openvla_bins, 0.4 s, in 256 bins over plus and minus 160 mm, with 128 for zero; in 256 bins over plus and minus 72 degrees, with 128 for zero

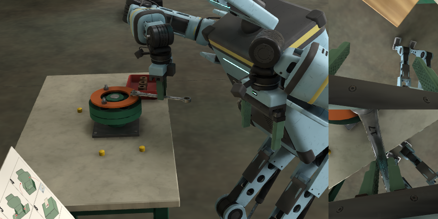R -8 -50 1664, 2 89 46, 31 -45 84, 17. L 226 54 1166, 1 90 44, -43 -39 82, 110. Base. Camera 817, -2 -90 -44

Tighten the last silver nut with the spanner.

124 132 120 128 140 134 0 128 128 128 128 128 128 255 128 128 128
